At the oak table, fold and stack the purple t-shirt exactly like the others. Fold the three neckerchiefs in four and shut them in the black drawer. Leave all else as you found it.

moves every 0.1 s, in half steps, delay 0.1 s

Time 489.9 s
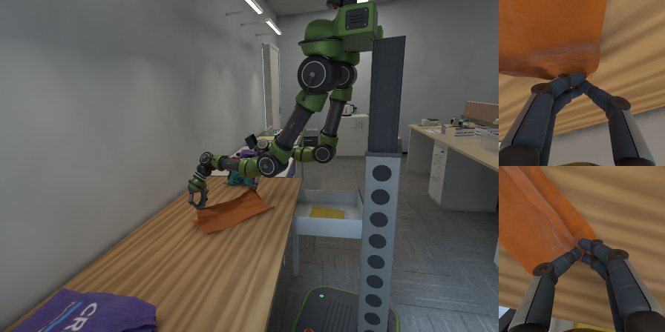C515 R501633623468595498494500600000t500495646i512504647m488502646e595580601 L432633565491599511421500438000t500503645i512495646m488495646e522567521

R479562530501494491500 L479560527491498492500
R486542519 L487540518
hold
R502504501501500498500 L503504499
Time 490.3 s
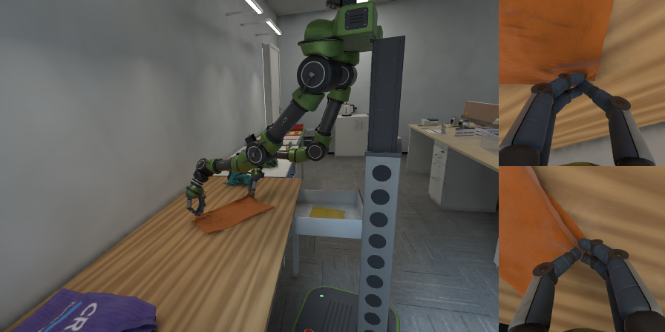C515 R498642627472596497492500600000t500495646i512504647m488502646e588578605 L429642569495600507422500438000t500503645i512495646m488495646e513558528

R504498498
hold
hold
hold
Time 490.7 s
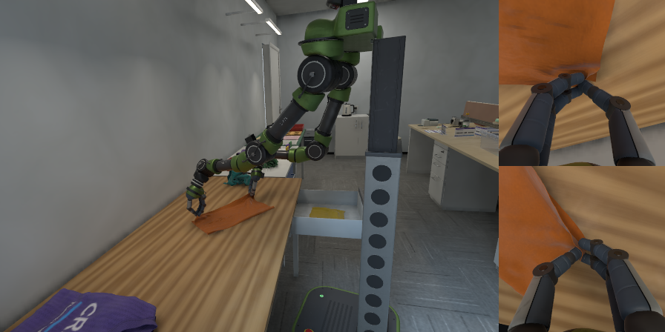C515 R498641627473596498492500600000t500495646i512504647m488502646e588577605 L429642569494600507422500438000t500503645i512495646m488495646e513558528

R500500500
R498500499
hold
hold
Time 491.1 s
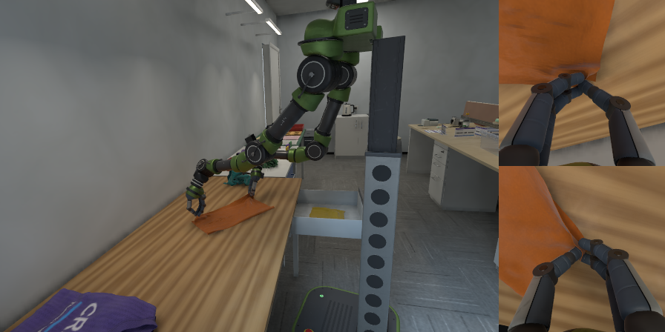C515 R498642627473596498492500600000t500495646i512504647m488502646e588577605 L429642569494600507422500438000t500503645i512495646m488495646e513558528

hold
hold
R516480482500502504500 L515482483503500502500
R531462465499504509500 L528464466507500507500
R546446449500506512500 L541448450511502509500
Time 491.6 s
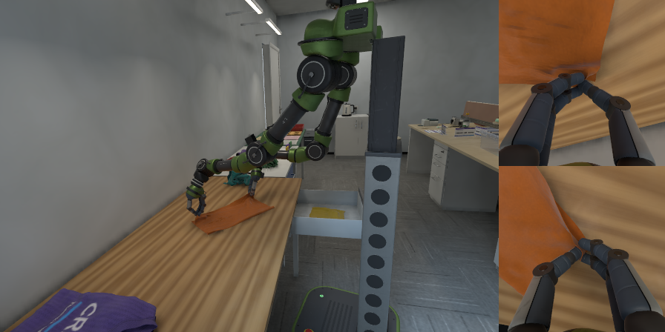C515 R499639625471596498493500600000t500495646i512504647m488502646e591579603 L431640567493599508422500438000t500503645i512495646m488495646e518563525

R550440442499506513500 L548440442513502510500
R551438440499506513500 L549438441513502510500
R549440441499506513500 L548440442513502510500
R548440442499506513500 L545440443513502510500
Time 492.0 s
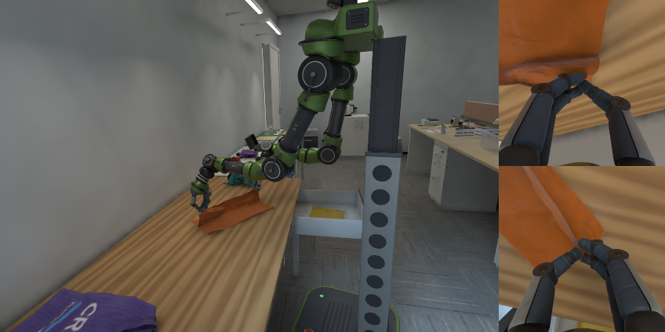C515 R508629615463593499497500600000t500495646i512504647m488502646e605582595 L438629557487598516421500439000t500503645i512495646m488495646e532574513

R548440442499506513500 L545442443513502510500
R549438443499506513500 L545442443513502510500
R550438442499508513500 L547442444513502510500
R550438442498508515500 L547440444513500510500
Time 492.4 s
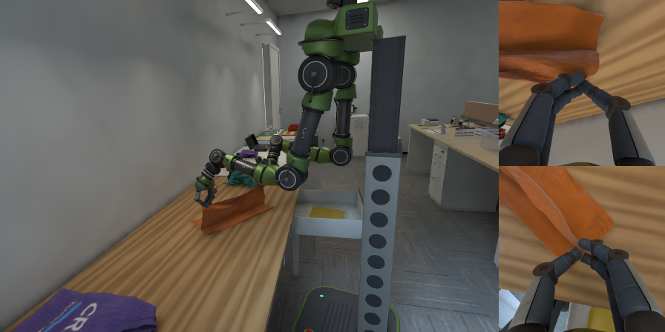C515 R516619605456590500501500600000t500495646i512504647m488502646e619582589 L446620548481595524420499440000t500503645i512495646m488495646e545579503

R550440442498506515500 L547442444511502512500
R550448442498506515500 L548450442511504512500
R550460442499508513500 L550462439511506512500
R550470442499508513500 L553470437511506512500
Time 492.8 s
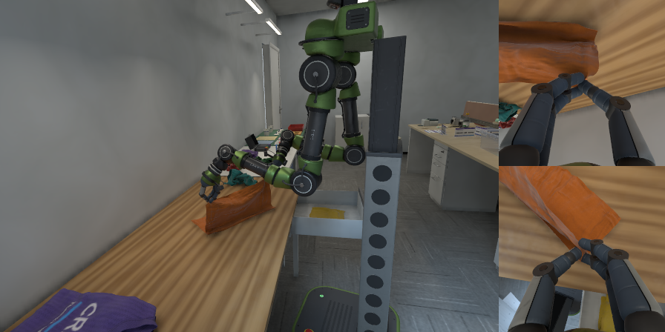C515 R524610595449586502505501600000t500495645i512504647m488502646e633580584 L453611538476592531419498441000t500503645i512495646m488495646e557582496

R548474442499508516500 L552474438510508514500
R527484467 L531484465507506511500
R501496503 L500498500
R474506534 L475510532
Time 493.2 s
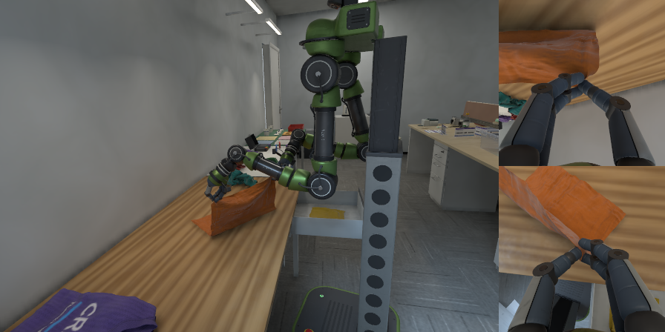C515 R529606589443582503508501600000t500495645i512504647m488502646e644577583 L459608532471589536417496444000t500503645i512495646m488495646e567582491

R462512547 L464516543
R460520546499500497500 L463524545499498497500
R466530543500498493500 L467530541494498494500
R471538539501496491500 L472536537491498492500
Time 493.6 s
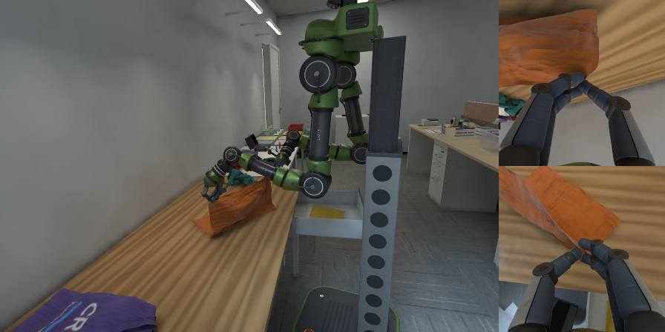C515 R522610597444583503508502600000t500495645i512504647m488502646e635580583 L453612539472589535418496443000t500503645i512495646m488495646e560582494

R472542537500494488500 L475538536489498491500
R471544536500494488500 L472540537489496491500
R471544536501494487500 L471540539489496491500
R470544538501494487500 L471542536489496491500
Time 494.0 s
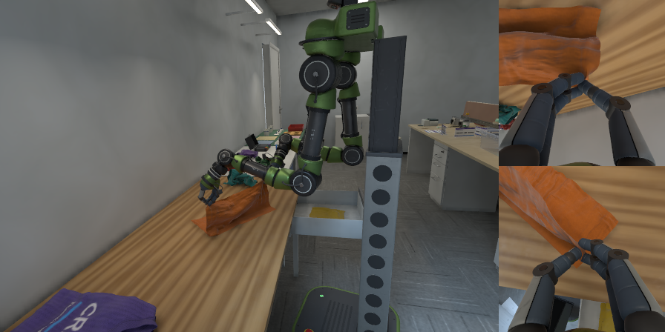C515 R517617603450586501504501600000t500495645i512504647m488502646e625582586 L448619545476593529419497442000t500503645i512495646m488495646e551581499

R470542538501494487500 L472542537489498491500
R472542537502494489500 L473540535490498489500
R472542537502494489500 L472540537490498489500
R472544537501494487500 L472540537489496491500
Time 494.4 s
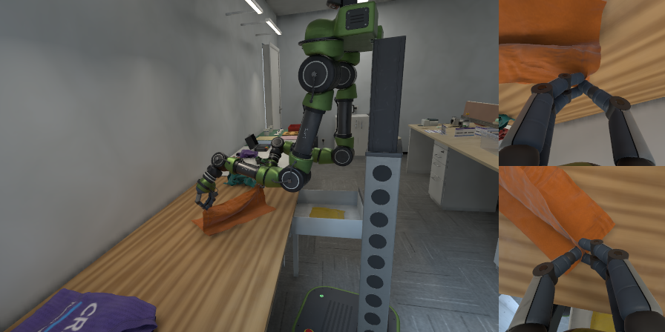C515 R512625609456590500501501600000t500495645i512504647m488502646e615582590 L443626552482596522419499441000t500503645i512495646m488495646e542578506

R471542536501494487500 L471540536489496491500
R471544536501494487500 L471540536489496491500
R471544536500494488500 L471540536489496491500
R470544538500494488500 L472540537489496491500
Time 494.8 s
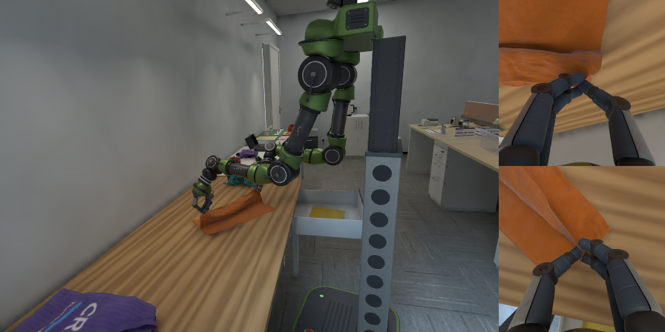C515 R507633616463593499497500600000t500495645i512504647m488502646e605582595 L438634558487598516421499439000t500503645i512495646m488495646e532574513

R471542536500494488500 L472540537489498491500
R471542536503494488500 L472540537489498491500
R472542534503494488500 L473540535489498491500
R479530527 L480528525491498492500
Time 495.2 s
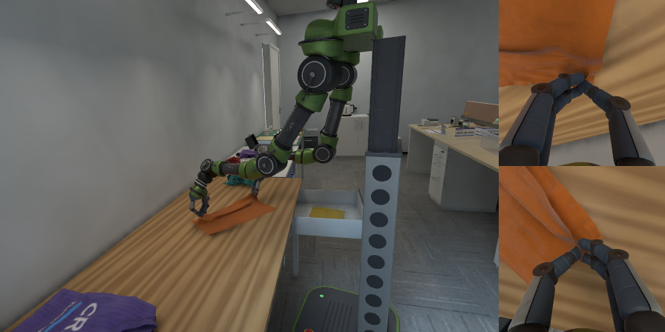C515 R502641622470595498493500600000t500495645i512504647m488502646e594580601 L433641564492599509422499438000t500503645i512495646m488495646e520565522

R489516514500496496500 L492514514496498495500
hold
R503498499 L504498498
hold
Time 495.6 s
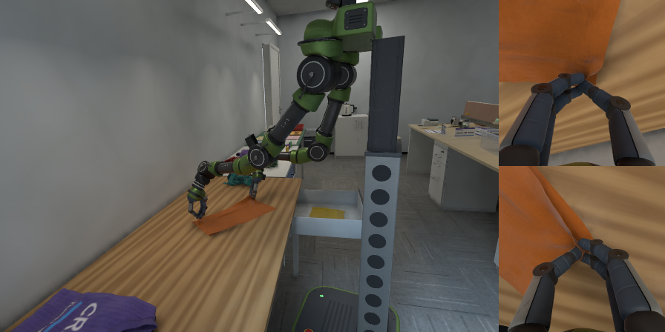C515 R500643624472596497492500600000t500495645i512504647m488502646e591578603 L432643566495600507422500437000t500503645i512495646m488495646e516561526

hold
hold
hold
L500498500
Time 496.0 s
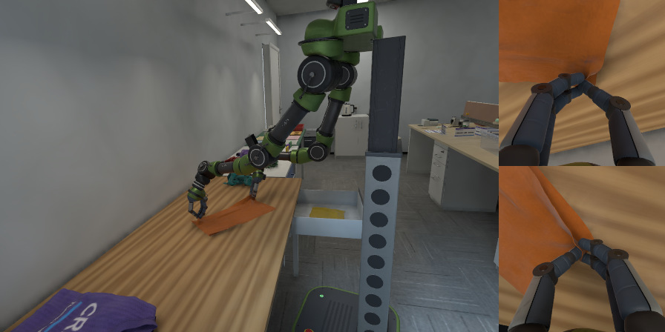C515 R500643624472596497492500600000t500495645i512504647m488502646e591578603 L431643566495600507422500437000t500503645i512495646m488495646e516561526

hold
hold
hold
R499504502 L499504502
R498510503501500498500 L496510507
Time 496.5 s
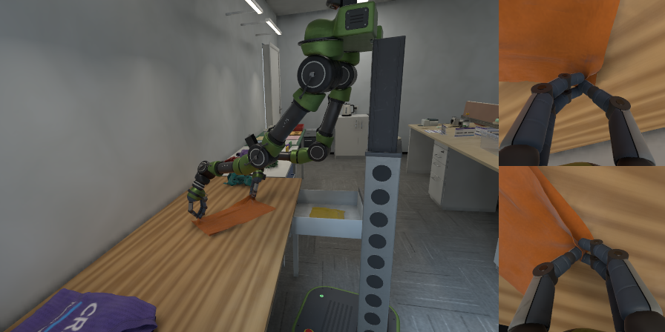C515 R500643624472596497492500600000t500495645i512504647m488502646e591578603 L431643566494600507422500437000t500503645i512495646m488495646e516561526

R494514506 L492514509
R494514506 L493516512
R494514506 L491514511
R494512506 L494514510
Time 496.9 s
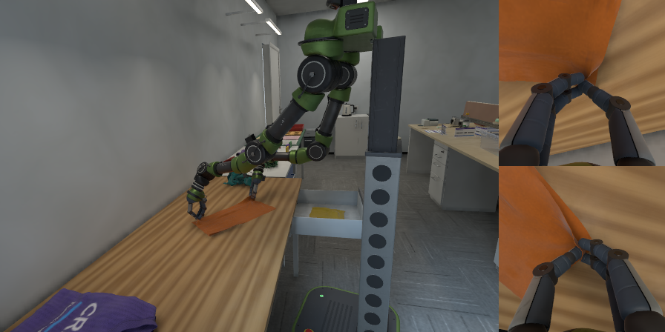C515 R499646625473596498492500600000t500495645i512504647m488502646e589578604 L430646568495600507422500437000t500503645i512495646m488495646e511555530

hold
R499504502
hold
hold
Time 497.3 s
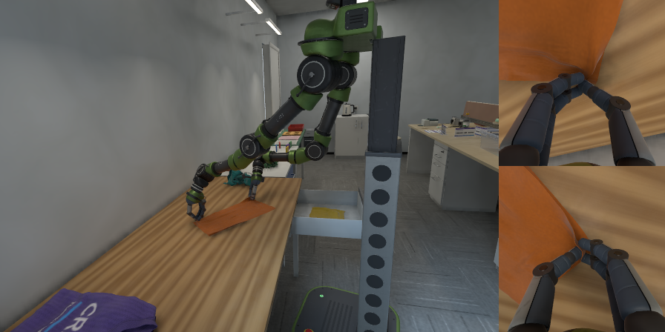C515 R498647626473596498492500600000t500495645i512504647m488502646e588577605 L428648569495600507422500437000t500503645i512495646m488495646e508552532

hold
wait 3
L505496496
R504498498
hold
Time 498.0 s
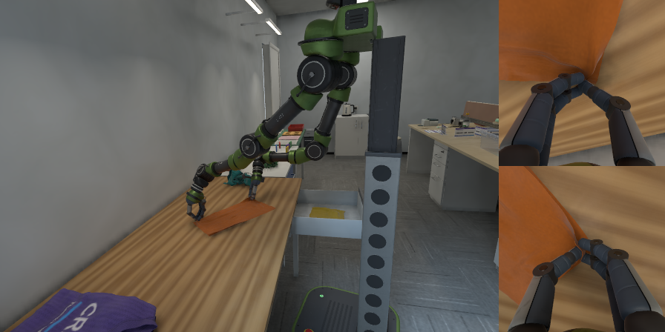C515 R498647626473596498492500600000t500495645i512504647m488502646e588577605 L429648569495600507422500437000t500503645i512495646m488495646e509552532

hold
R501498498
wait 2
R501498503t500520488i500484491m500485492 L500496496t500483489i500513493m500514492
R501498506t500503496i500500497m500501498 L499496494t500499496i500500498m500500497
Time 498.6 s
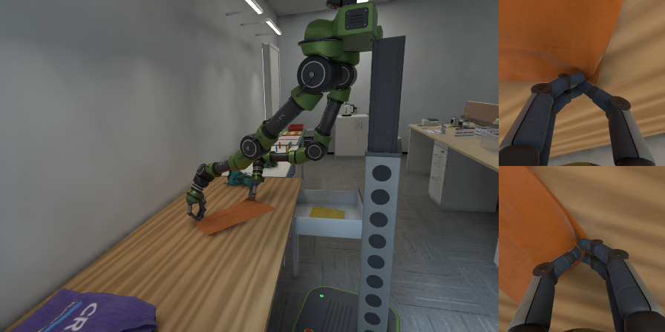C515 R499647626473596498492500600000t500495645i512504647m488502646e588577605 L429648569495600507422500437000t500503645i512495646m488495646e509552532

R502498508t500484500i500515500m500519501 L496498491t500517501i500487501m500488500
R501498510t500477501i500522500m500525501 L496498491t500523502i500479502m500480501
R501498510t500477501i500521500m500522500 L496498491t500524502i500479501m500478501
R501498510t500488500m500512500 L495496492t500513501i500488501m500487501
